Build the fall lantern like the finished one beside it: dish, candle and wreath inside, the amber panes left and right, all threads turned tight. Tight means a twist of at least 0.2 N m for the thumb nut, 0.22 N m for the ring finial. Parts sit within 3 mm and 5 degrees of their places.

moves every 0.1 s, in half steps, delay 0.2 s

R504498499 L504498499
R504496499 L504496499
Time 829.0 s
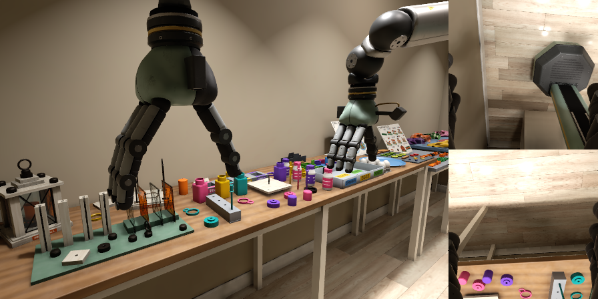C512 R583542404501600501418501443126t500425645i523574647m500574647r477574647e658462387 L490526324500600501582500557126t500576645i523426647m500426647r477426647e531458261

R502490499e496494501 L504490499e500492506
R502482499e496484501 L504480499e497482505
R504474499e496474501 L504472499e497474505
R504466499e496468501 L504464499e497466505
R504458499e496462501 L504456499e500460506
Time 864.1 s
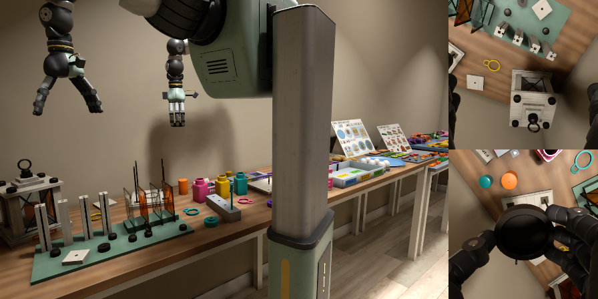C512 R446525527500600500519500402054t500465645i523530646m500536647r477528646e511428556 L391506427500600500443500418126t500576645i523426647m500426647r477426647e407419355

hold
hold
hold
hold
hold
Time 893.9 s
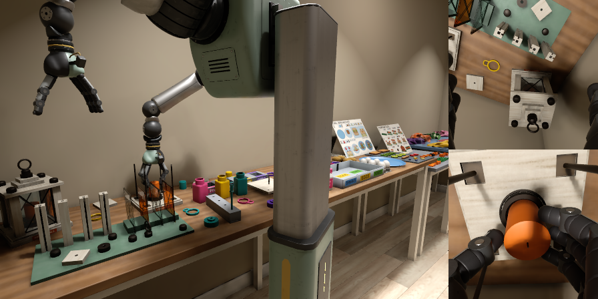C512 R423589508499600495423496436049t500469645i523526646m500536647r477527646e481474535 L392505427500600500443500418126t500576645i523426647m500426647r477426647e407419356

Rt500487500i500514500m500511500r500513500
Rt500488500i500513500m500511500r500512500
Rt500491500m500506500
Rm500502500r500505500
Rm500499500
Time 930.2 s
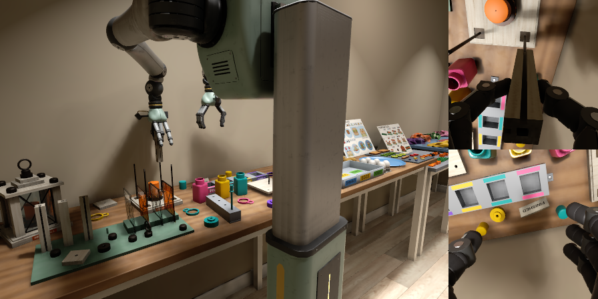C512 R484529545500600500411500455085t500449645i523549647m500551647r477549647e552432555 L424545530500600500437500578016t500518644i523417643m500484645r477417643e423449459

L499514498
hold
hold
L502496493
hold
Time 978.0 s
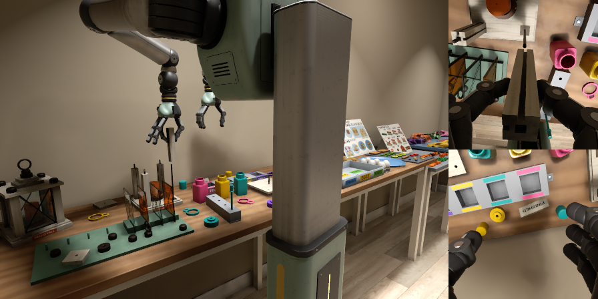C512 R484530545500600500411500455085t500449645i523549647m500551647r477549647e553432555 L443539506498600500578501562016t500518643i523414642m500484645r477422645e412440447

L500506500
L501506496
L501508496
L499510496
L499510498
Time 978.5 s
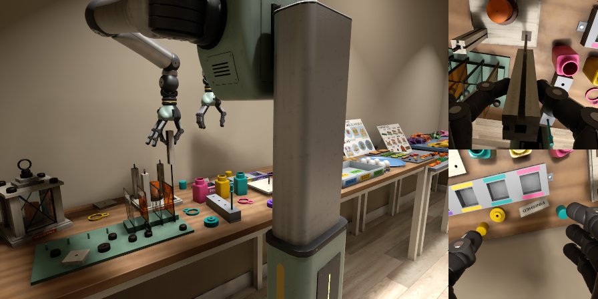C512 R484530545500600500411500455085t500449645i523549647m500551647r477549647e553432555 L442542507496600499579504562016t500518643i523414642m500484645r477422645e413442449

hold
hold
hold
L501506496
L501514496
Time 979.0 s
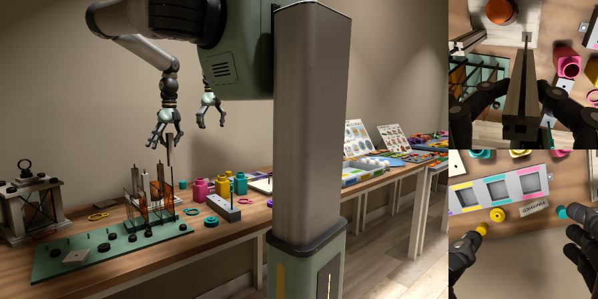C512 R484530545500600500411500455085t500449645i523549647m500551647r477549647e553432555 L442544507496600499579504562016t500518643i523414642m500484645r477422645e413443449

L501518498
L499514498
L499508498
hold
hold
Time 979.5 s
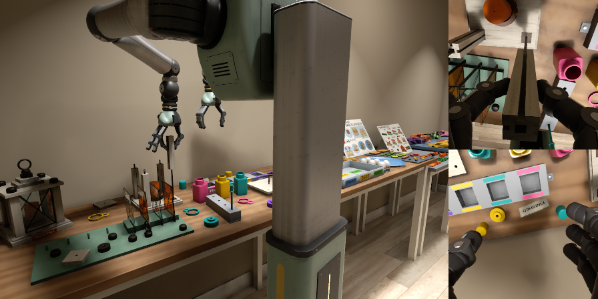C512 R484530545500600500411500455085t500449645i523549647m500551647r477549647e553432555 L442548507496600499579504562016t500518643i523414642m500484645r477422645e413445450

hold
L501516496
L501536496
L499552496
L499558498
L501566498
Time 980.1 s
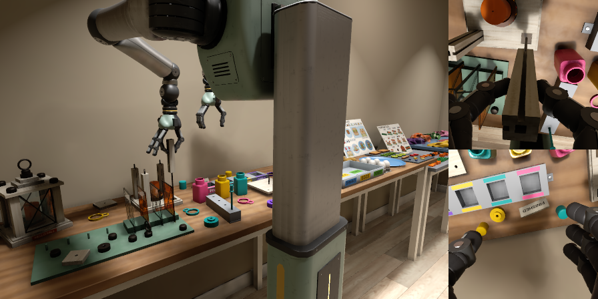C512 R484530545500600500411500455085t500449645i523549647m500551647r477549647e553432555 L442553507496600499579504562016t500518643i523414642m500484645r477422645e414450451

L501568498
L501570498
L501570498e516542514
L501560496
L499546496
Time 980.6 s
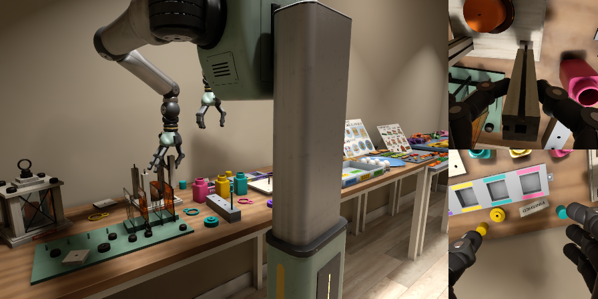C512 R484530545500600500411500455085t500449645i523549647m500551647r477549647e553432555 L442572508496600498579504562016t500518643i523414642m500484645r477422645e417461454

L501532498
L501518498
L501510496
hold
hold
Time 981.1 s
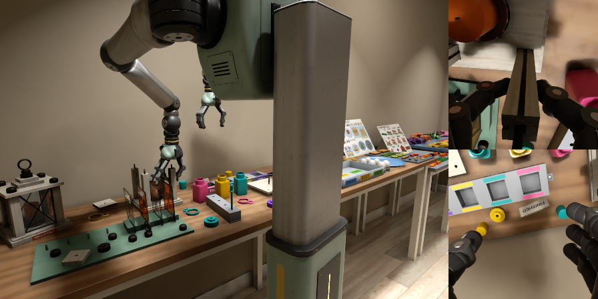C512 R484530545500600500411500455085t500449645i523549647m500551647r477549647e552432555 L442582508496600499579504562016t500518643i523414642m500484645r477422645e418467455

Lt500485494m500525489
Lt500499500m500501500
Lt500501500m500500501
Lm500500499
Lt500501499m500501499
Lt500501500m500500499
L499498498t500505500i500499499m500496500r500498499
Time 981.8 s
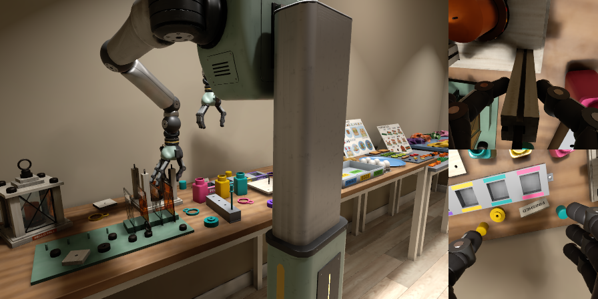C512 R484530545500600500411500455085t500449645i523549647m500551647r477549647e552432555 L442582508496600499579504562021t500520644i523414642m500481646r477422645e418467455

Lt500511501i500491494m500490500r500487493
Lt500513501i500487491m500488500r500482489
Lt500508501i500487490m500492501r500482488
Li500491493r500488491
Li500496497r500492493
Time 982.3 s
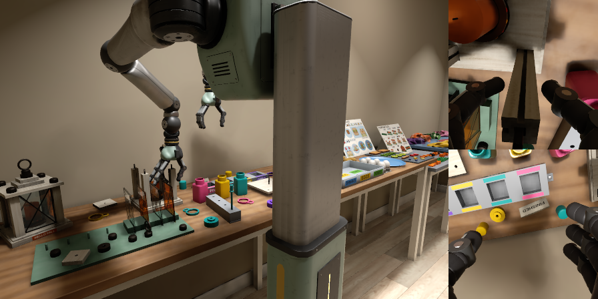C512 R484530545500600500411500455085t500449645i523549647m500551647r477549647e552432555 L442582508496600499579504562042t500531645i523404635m500471646r477407636e418467455

L499484496i500494494r500495496
L499460496i500496496
L501434498
L501414498r500499499
L501414496
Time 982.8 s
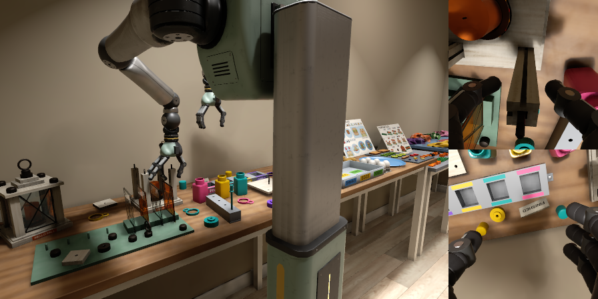C512 R484530545500600500411500455085t500449645i523549647m500551647r477549647e552432555 L442575508496600499579504562044t500531645i523398630m500470647r477398630e417461454

L501430498
L501458496
L499482498
hold
hold
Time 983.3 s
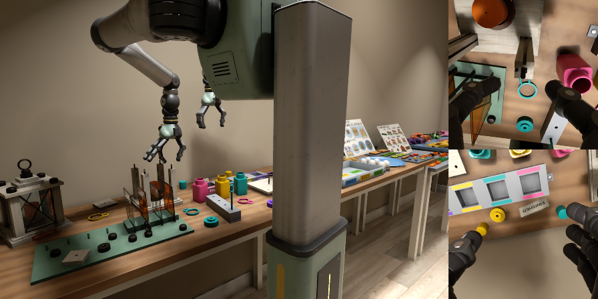C512 R484530545500600500411500455085t500449645i523549647m500551647r477549647e552432555 L442560507496600499578504562044t500531645i523398629m500470647r477397629e414452452

hold
Lt500502501i500501501m500498500r500501501
Lt500513504i500507507m500488503r500508507
Lt500525504i500518513m500474503r500518513
Lt500536501i500525515m500462500r500525515
Lt500533498i500522512m500471498r500522512
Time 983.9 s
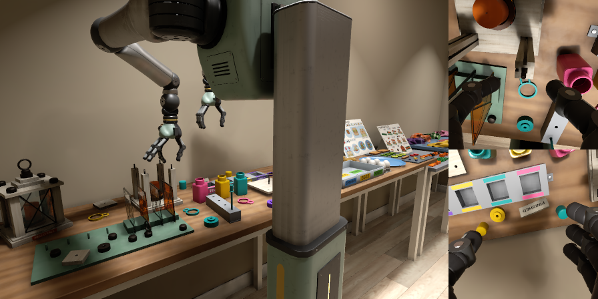C512 R484530545500600500411500455085t500449645i523549647m500551647r477549647e552432555 L442560507496600499579504562055t500537647i523401632m500464649r477401632e414452452

Lm500479497r500514507
Lt500514496m500490497
hold
hold
L496492486500488500500t500499499i500505501m500503500r500504500
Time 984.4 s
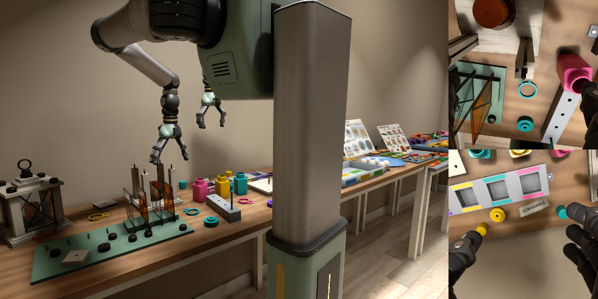C512 R484530545500600500411500455085t500449645i523549647m500551647r477549647e552432555 L442560508496600499579504562126t500572646i523425646m500427647r477425646e414452452

L493488473500472500500t500495499i500508500m500507500r500507500
L490490461500444500500t500491500i500511500m500510500r500510500
L487496452498420501500t500490500i500511500m500510500r500510500
Re496502499 L485498444496408501500t500490500i500510500m500510500r500511500e472512466
L486498440496404501500t500492500i500511500m500511500r500511500e474498463
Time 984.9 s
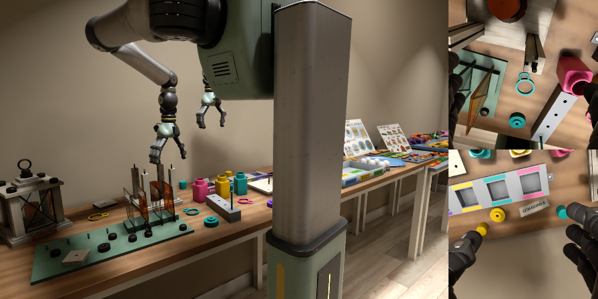C512 R484530545500600500411500455085t500449645i523549647m500551647r477549647e553432555 L441558502497600498556504582115t500568645i523435647m500435647r477434647e409454446

L485498442496406501500t500494500i500511500m500511500r500511500e471496460
L485498442496406499500t500494500i500511500m500511500r500511500
Re496498499 L484498440498404499500t500493500i500511500m500511500r500511500e467514445
Re498502499 L483502436498404499500t500492500i500512500m500511500r500511500e470500442
L483498436498404499500t500492500i500512500m500511500r500511500e468496434
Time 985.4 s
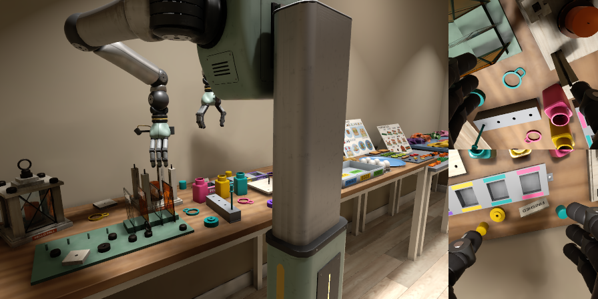C512 R484529545500600500411500455085t500449645i523549647m500551647r477549647e552432555 L437558487502600494473507596090t500558646i523451647m500450647r477450647e401455433

L483498436497404497500t500491500i500512500m500512500r500511500
L484502432497402497500t500490500i500512500m500512500r500512500
L482504432497404497500t500490500i500512500m500512500r500512500
L484506438499406498500t500490500i500512500m500512500r500512500
L487508441499406498500t500491500i500512500m500512500r500512500e487516412
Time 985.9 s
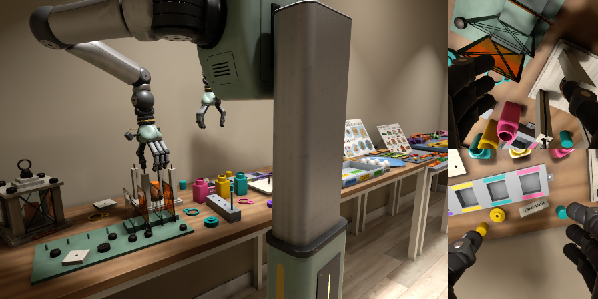C512 R483530545500600500411500455085t500449645i523549647m500551647r477549647e552432555 L432559470509600497408510538062t500547646i523468647m500467647r477466647e393458410

Re496508501 L490510445499408496500t500490500i500507500m500511500r500511500e492514415
L489510451501414496500t500489500i500506500m500506500r500506500e499522418
L491508459499432498500t500488499i500504499m500505499r500505499
L494504469500452500500t500487499i500503500m500502500
L498504484500474500500t500487499
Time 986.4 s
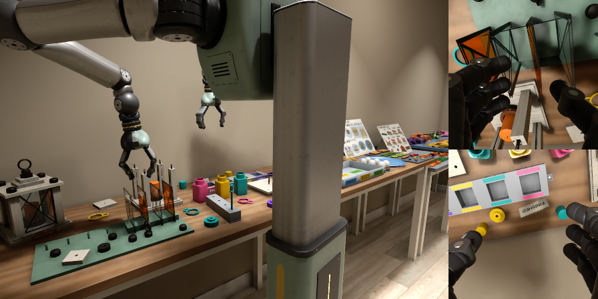C512 R483529545500600500411500455085t500449645i523549647m500551647r477549647e552432555 L428561455511599506411513457035t500533646i523480647m500481647r477481647e391463388

Lt500492498i500505499m500505499r500505499
Lt500499500i500501500m500501500r500501500
Lt500498500
Lt500497500i500501500m500501500r500501500
Lt500487496i500506498m500505498r500505498
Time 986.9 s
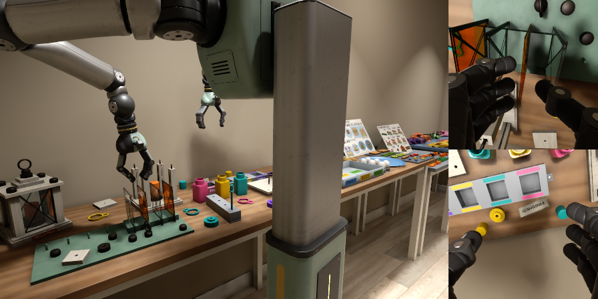C512 R483530545500600500411500455085t500449645i523549647m500551647r477549647e552432555 L427562453511599508419513443019t500522644i523485646m500485646r477485646e392463385

L504498499t500498500i500499500m500499500r500499500
hold
hold
hold
Lr500499501
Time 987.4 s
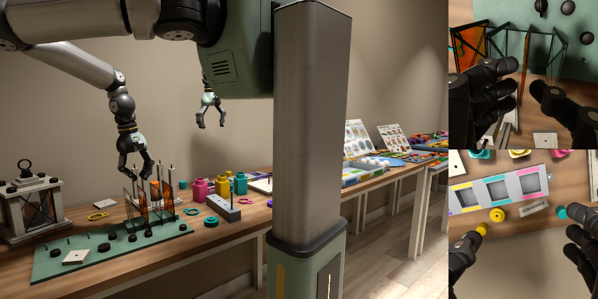C512 R483529545500600500411500455085t500449645i523549647m500551647r477549647e552432555 L427562453511599508419513443015t500517644i523485646m500484646r477485646e391463385

L504498499
L495502495
L481510490
L467520484
L460528481
L465534484
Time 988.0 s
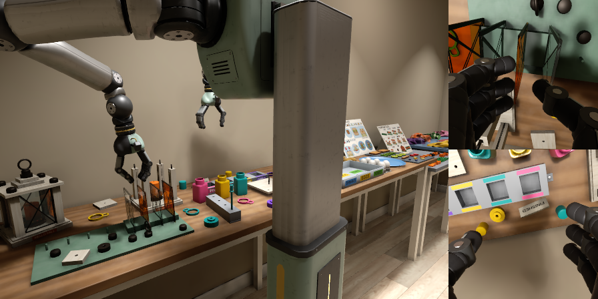C512 R483530545500600500411500455085t500449645i523549647m500551647r477549647e552432555 L423565451511599508419513443017t500518645i523483646m500484646r477483647e392464382

L480538489501502502500
L493536496
L499532498
L502522501
L504510499
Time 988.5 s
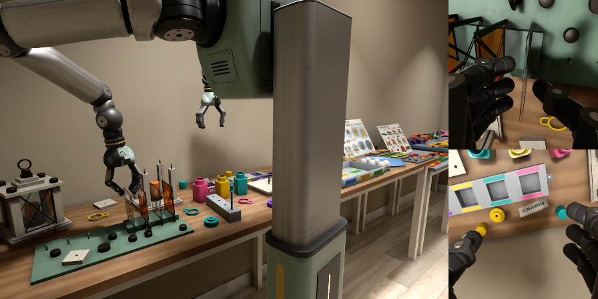C512 R483530545500600500411500455085t500449645i523549647m500551647r477549647e552432555 L418574449510599508418513444017t500518645i523483646m500484646r477483647e393468380

hold
hold
hold
Lt500497500i500503500m500503500r500504500
Lt500496500i500504500m500505500r500506500
Li500504500
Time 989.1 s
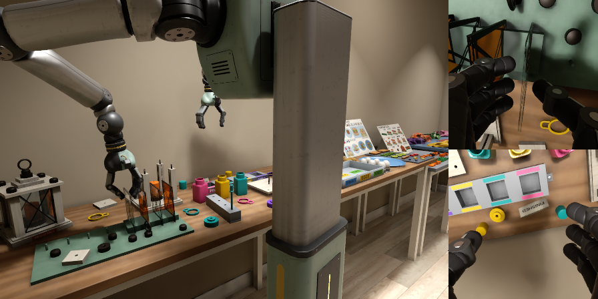C512 R483529545500600500411500455085t500449645i523549647m500551647r477549647e552432555 L418576449510599508418513444017t500518645i523483646m500484646r477483647e393469381

Lt500496500i500505500m500505500r500506499
Lt500496500i500505500m500505500r500506499
Lt500496500m500505500r500505500
Lt500496500i500505500m500505500r500505500
Lt500496500i500505500m500505500
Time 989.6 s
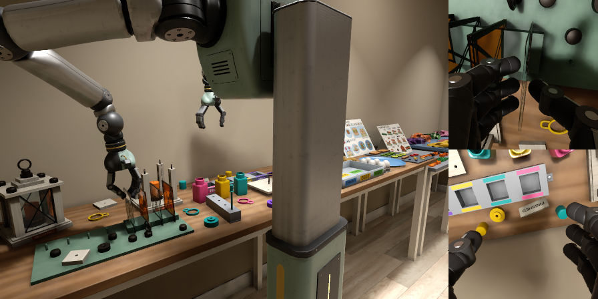C512 R483530545500600500411500455085t500449645i523549647m500551647r477549647e552432555 L418576449510599508418513444005t500513645i523490646m500490647r477492646e393469381

Lt500501500i500505500r500501500
Lt500489495i500504497m500505497r500506497
Lt500478488i500510495m500511494r500512494
Lt500469480i500514492m500515491r500517491
L502486499t500471481r500516492
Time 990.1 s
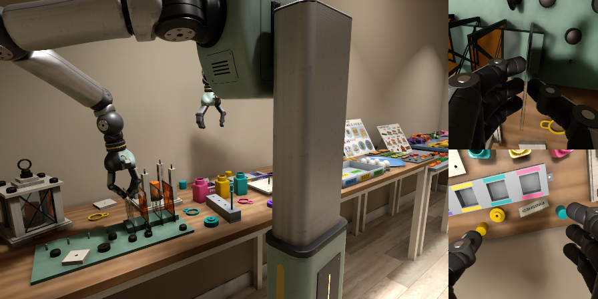C512 R483530545500600500411500455085t500449645i523549647m500551647r477549647e552432555 L418576449510599508418513444000t500511644i523494646m500495646r477494646e393469381

L502466499t500472482i500515493m500516492r500517492
L502440499
L503418497e497460488
L502402499e497452488
L502392499e499454488
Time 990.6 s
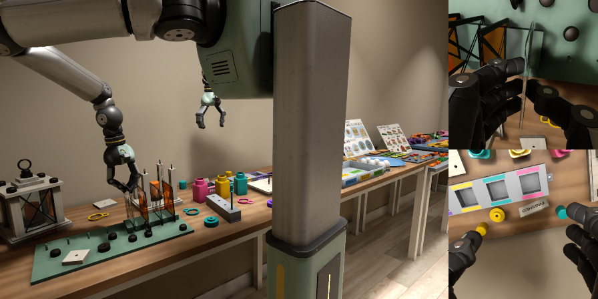C512 R483530545500600500411500455085t500449645i523549647m500551647r477549647e552432555 L418567449510599508418513444000t500509643i523494646m500495646r477495646e392463378

Re496496499 L501390510499506498500e500452500
L498394532499520498500e497436530
L497414559500538500500e495428567
L494438586500556500500e501420605
L492462605498568501500e507428630
